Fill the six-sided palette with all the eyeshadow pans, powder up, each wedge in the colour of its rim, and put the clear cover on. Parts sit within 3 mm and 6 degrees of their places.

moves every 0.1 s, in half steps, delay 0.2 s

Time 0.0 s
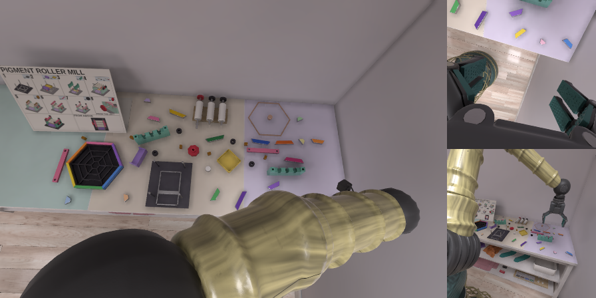C568 R585667264500600501600500495112e485547239

hold
Re510488490
Re526472475
Re536462462
Re538462459
R499498499e536468465
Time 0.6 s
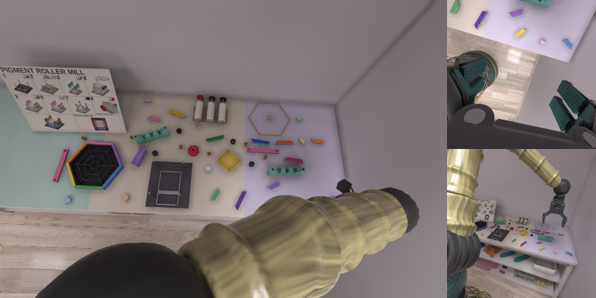C568 R585667264500600500600500495112e489542234

Re520480480
hold
hold
hold
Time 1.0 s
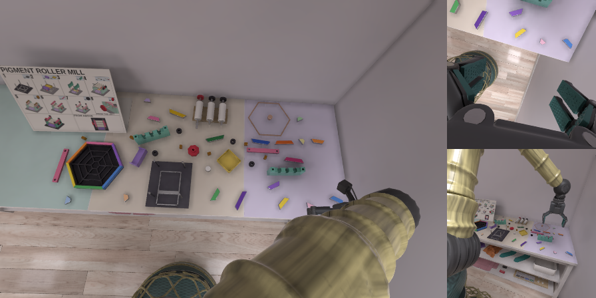C568 R585667264501600501600500495112e494538230

B500500505
B500500517
B500500532
R496500504 B500500545
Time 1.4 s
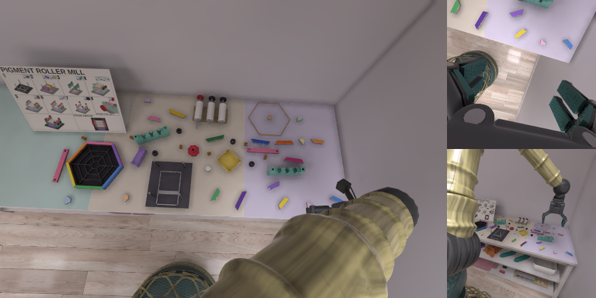C568 R583667266500600501600500497112e492538230

R493500504 B500500556
B500500565
R497498500 B500500571
B500500573
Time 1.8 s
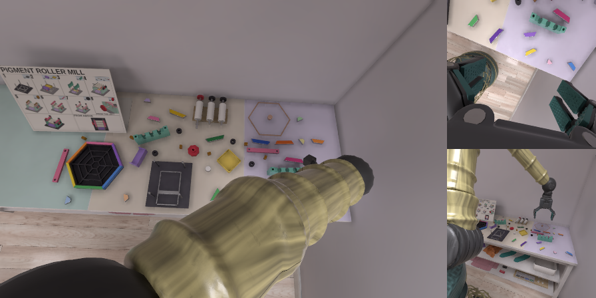C568 R560667286500600501599500513112e476538236

B500500574
B500500572
B500500566
B500500559
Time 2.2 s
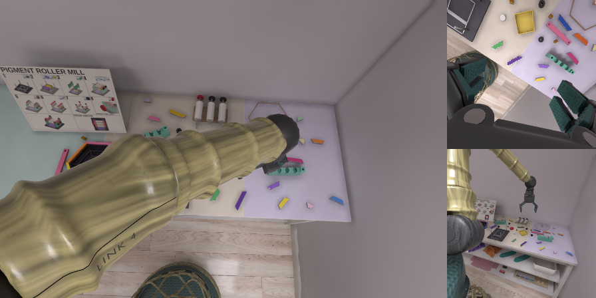C568 R525667307500600501594500534112e454538240

B500500547
B500500534
R504500499 B500500520
B502500508
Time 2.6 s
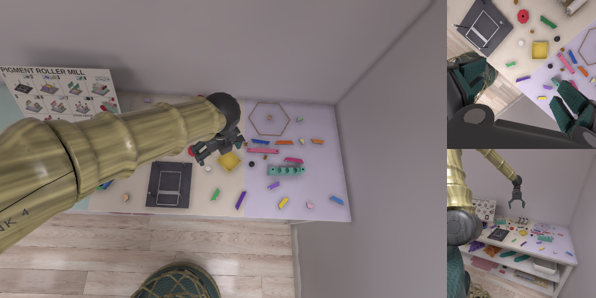C568 R500667316500600501588499547112e439538239

R504500499 B512500500
B526500498
B540500499
B549500500
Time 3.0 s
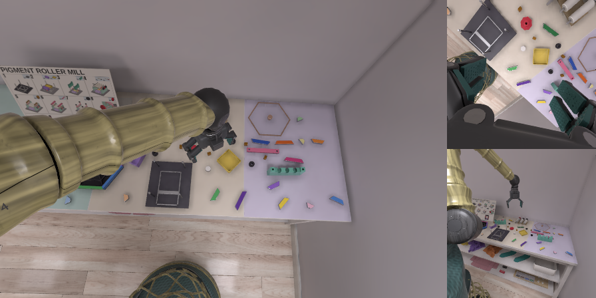C568 R496666320500600501587500548112e436538244

B554500500
B554500499
B548500499
B540500500
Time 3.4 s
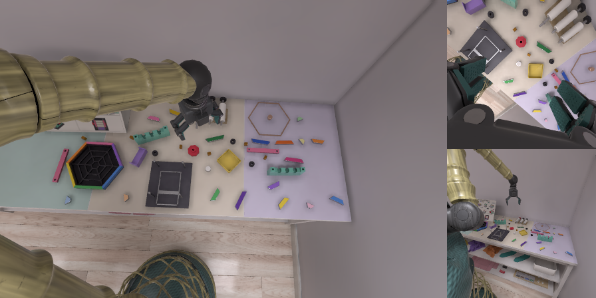C568 R485667340500600501587500548112e426538263

B526500500
hold
B502500493
B500500482
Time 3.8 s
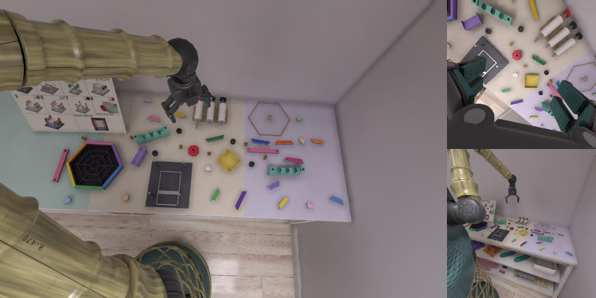C568 R479668351500600500588500548112e420538273

B500500468
R503504503 B500500457
B499500446
B499500438
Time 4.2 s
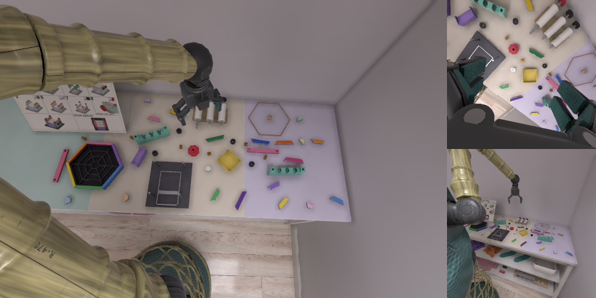C568 R494667346500600500591499541112e428538274

R501496496 B500500431
B500500426
R500500500 B500500422
R503500497 B500500422
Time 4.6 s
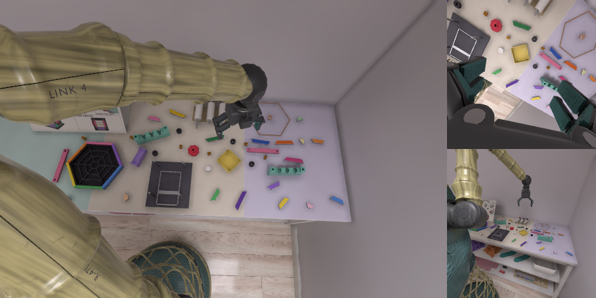C568 R528667329500600501598500522112e449538272

B500500423
B500500428
B500500433
B500500441
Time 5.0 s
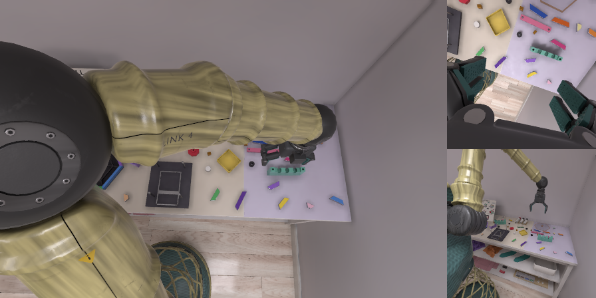C568 R562667303500600501600500499112e472538266

R497498500 B500500449
R496498501 B500500461
B500500472
B500500485
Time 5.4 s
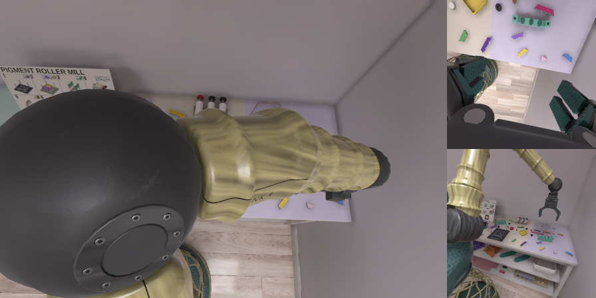C568 R580667281500600501599500484112e485538258

R496500504
hold
hold
hold
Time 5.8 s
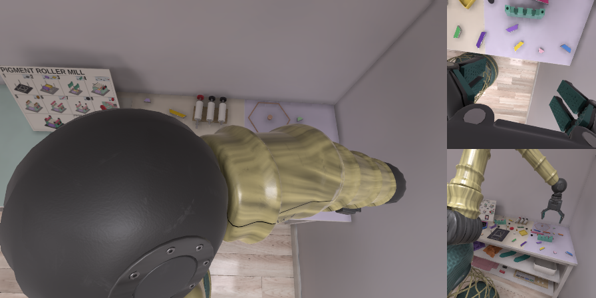C568 R582667278500600501598500481112e487538257

hold
hold
R499502501
R499508504503500500500
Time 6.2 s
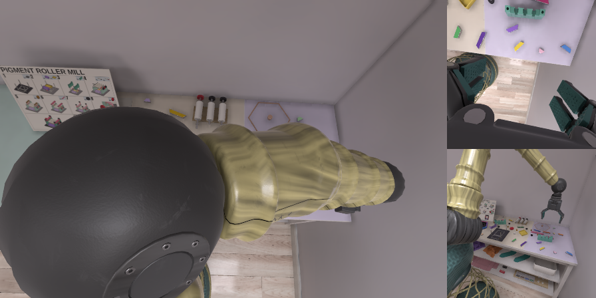C568 R582667278501600501598500481112e487538257

R499518510
R499528516506498500500e523500500
R497538520508498500500e533498496
R494546523508500500500e541498496
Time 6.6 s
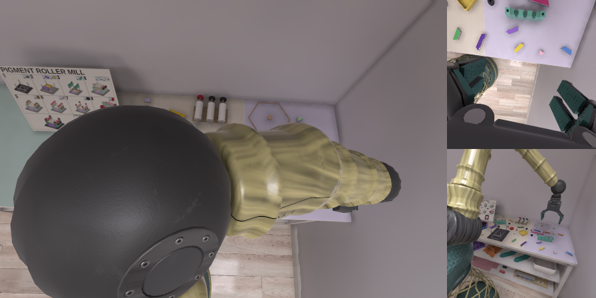C568 R582671280500600503598500482112e490538258

R493552527510500499500e545500497
R491558531511500500500e552502496
R486564534514500500500e559504495
R483566534513502499500e564504493
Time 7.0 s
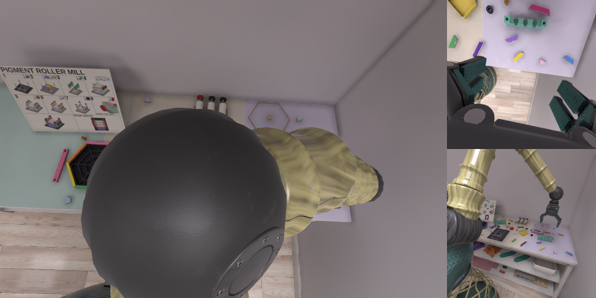C568 R581682286500600510598501482112e499539257

R479568532513504499500
R474568534513506499500
R470566532513506499500e581508485
R466564528511508497500e588508478
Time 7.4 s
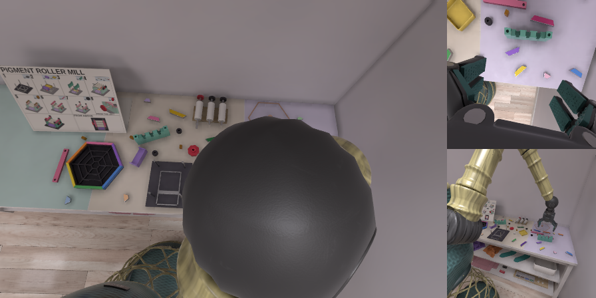C568 R577697293501598518598502479112e512541257

R462560524510510499500e589512476
R457558520507510499500
R455552517504510499500
R450546510500512500500
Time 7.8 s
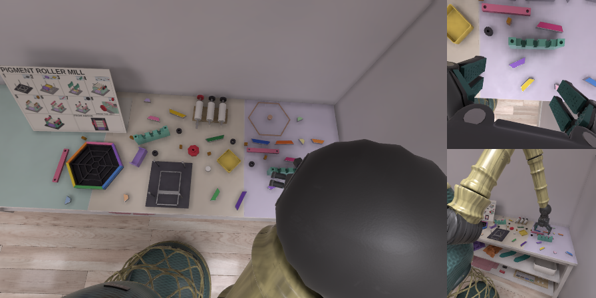C568 R569710299504597525596503473112e530544254

R449540503499512501500
R446532500497512500500e595528465
R448524496496512501500e591530464
R449520491493510504500e577530469
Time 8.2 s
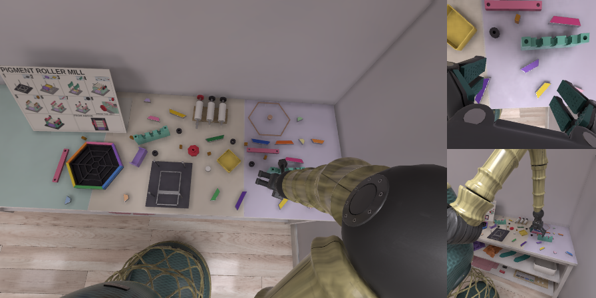C568 R558720300507597523593502464112e547549249

R448514487490508504500e568532472
R448508484489508503500e562530475
R451502481490506504500e560530475
R453498481489504506500e555530473
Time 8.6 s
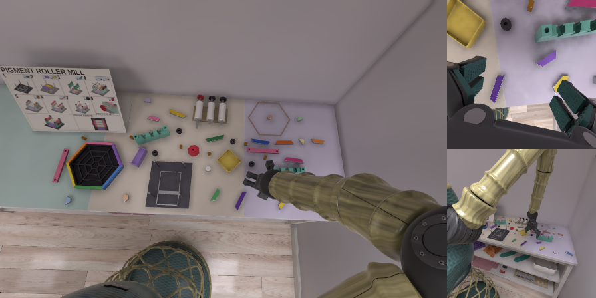C568 R547723297507599516590501457112e562556243

R458496480489504506500e551530475
R460494480489504506500e547528476
R465492481489502506500e540526478
R470490484490502504500e534524480
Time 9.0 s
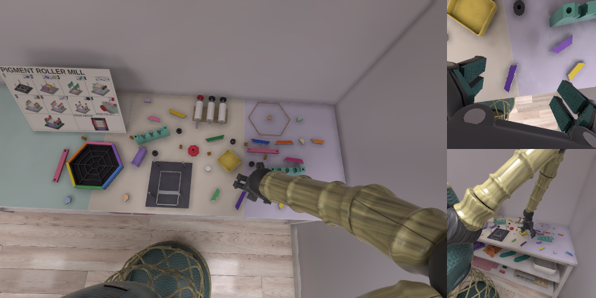C568 R538722293503600507589500454112e572561238

R476490487493500504500e528520483
R482492490494500503500e521514487
R486494491494500503500e516512490
R492496494e510508493
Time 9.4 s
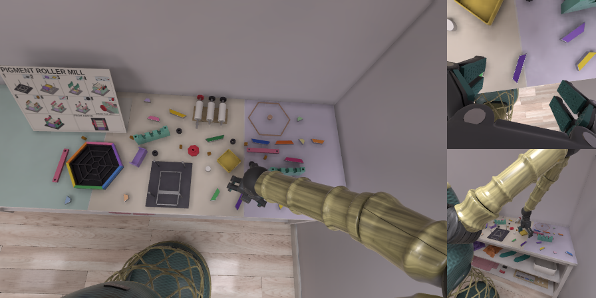C568 R533720290501600501589500454112e578565235

hold
hold
hold
R497522500
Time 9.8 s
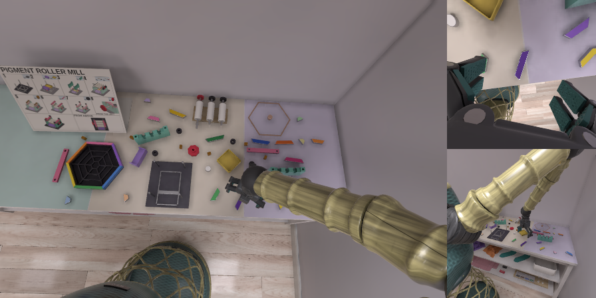C568 R532720289500600500589500454112e579566234

R499544499500500500460
R499556499500500500460e494528545
R500556500500500500460e496532544
R499548499500500500460e494528540
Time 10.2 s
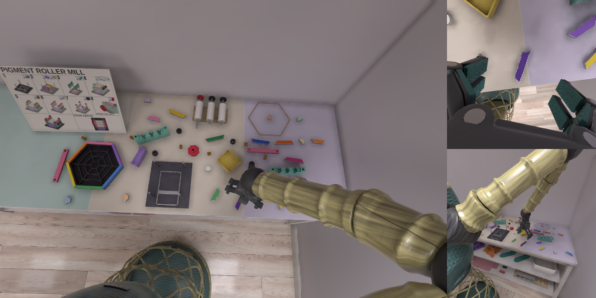C568 R532727289500600500589500454089e578570241

R499538499500500500464e494522531
R497526500e496516521
R499518499e497510514
Re499504507
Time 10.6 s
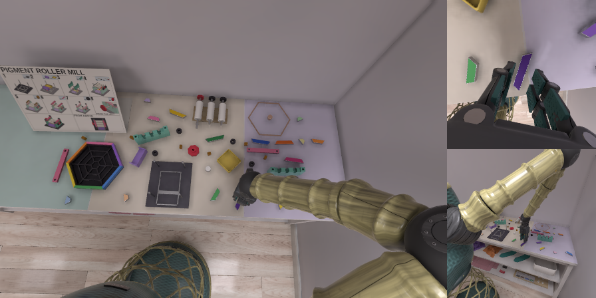C568 R531736289500600500589500454032e576575248

R500502500
hold
hold
R499512499
R499526496501502499500
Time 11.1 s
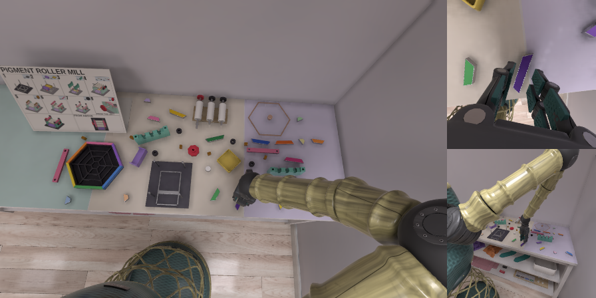C568 R531737289500600500589500454032e576576249

R499532496
R499530499e503524517
R499522499e507522510
R500514497e504514507
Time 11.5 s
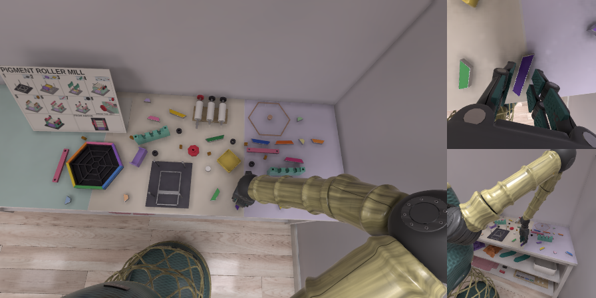C568 R531743289501600500588500453032e575579254

Re500504503
R499500501
R499500501500500500481
R500500500
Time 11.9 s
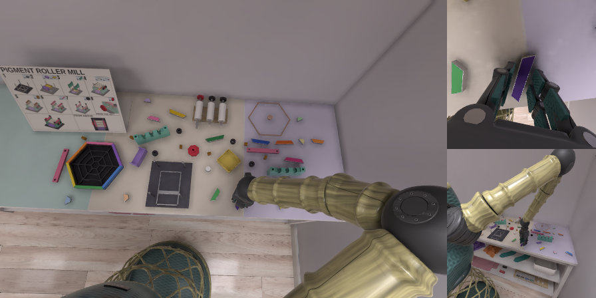C568 R531745289501600500588500453032e576581255

hold
hold
hold
hold
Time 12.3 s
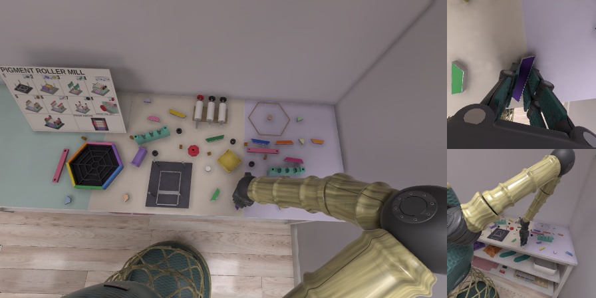C568 R531745289500600500588500453018e576581255

R496472501500498500490
R489442503499494499500
R467420510499488496500e476442476
R442418515497484494500e465446490
R422428524497482494500e449452511
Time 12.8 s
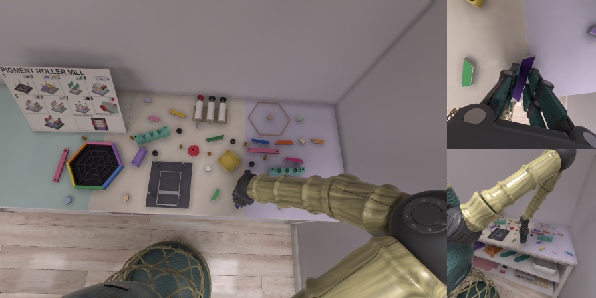C568 R528735290501600500590499457018e573573251

R411444529497482494500e438464528
R401458531497482497500e431474541
R398466531497482497500e428480546
R397472532499480496500e425488552
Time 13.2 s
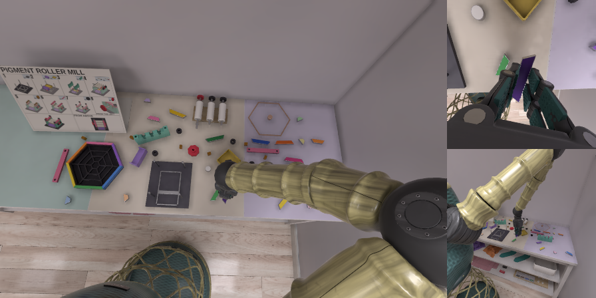C568 R510722295506600499595494469018e560564256

R395478533499480496500e422494552
R394482535499482496500e419498552
R392486533499482496500e419502549
R392490533501482496500e418506548
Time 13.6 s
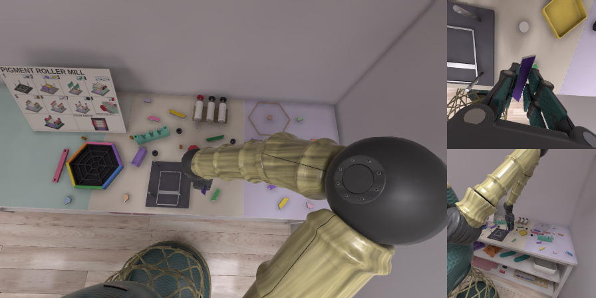C568 R487717302510599498598490483018e542562267

R394492532501482496500e415508545
R395492533501482496500e418512542
R394494535500482494500e416514541
R392496533500480494500e415518539
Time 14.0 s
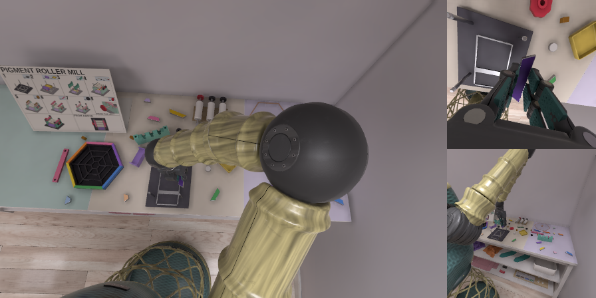C568 R464715309514599500599486497018e524564277

R392498533500480497500
R394500535501482496500
R395500533501482496500e414524529
R392504533501482496500e418530528
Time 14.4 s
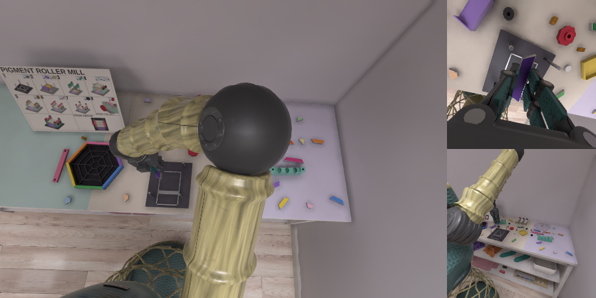C568 R441714317518598502598481511018e504568285

R394506535501482496500e418532525
R395508533503482494500e415534522
R394510532504480496500e412536519
R397516532503482497500e412540517
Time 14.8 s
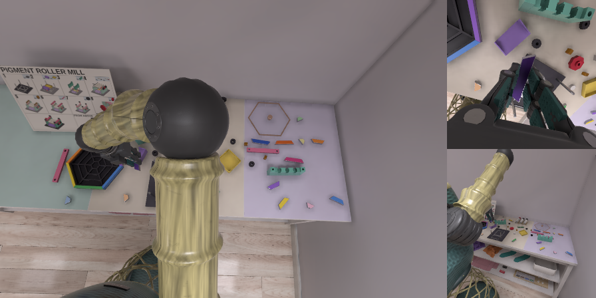C568 R418715324522597505595477523018e486575291

R402522532501482496500e415544514
R412528528503484494500e431556518
R425534524504484496500e460574528
R445542518504486499500e491588537
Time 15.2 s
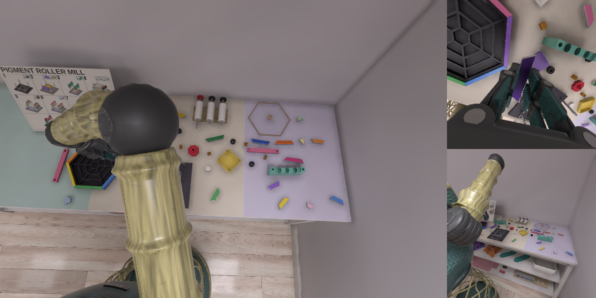C568 R397720330525596508590474535018e468586294

R463548514503490500500e508590537
R482546507503492500500e514580531
R494542503501492499500e507554518
R500534500501494499500e497530508
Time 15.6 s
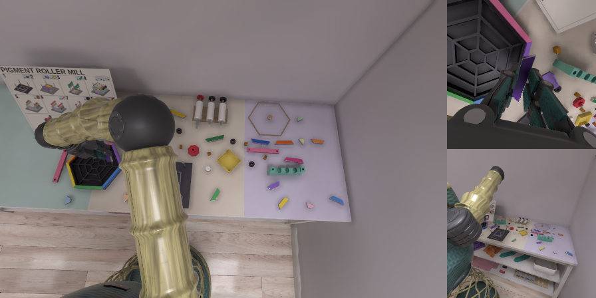C568 R388729333526596512586472542018e468604302

R500522500501496499500
R501510501
R501504499
R501500499
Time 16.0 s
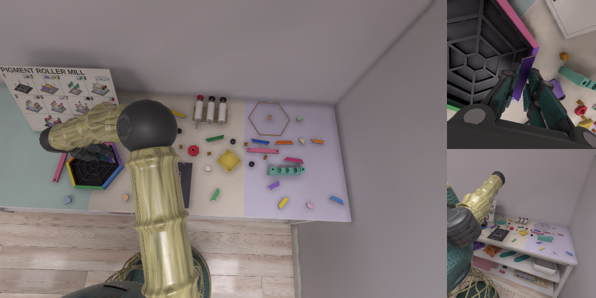C568 R388734333526596514584470545018e467608303

hold
hold
hold
R499510499e507514504
R496520499501502501500e510532510
